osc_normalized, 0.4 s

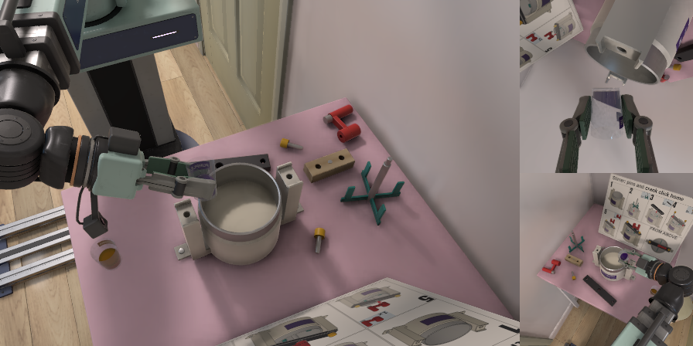R 591 68 1005, 27 86 -43, -88 5 -47, 36. Camera 892 12 1479, -49 24 -84, 41 91 3

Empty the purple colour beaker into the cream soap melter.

[0.147, 0.221, -0.135, -0.055, -0.179, 0.080, 0.33]
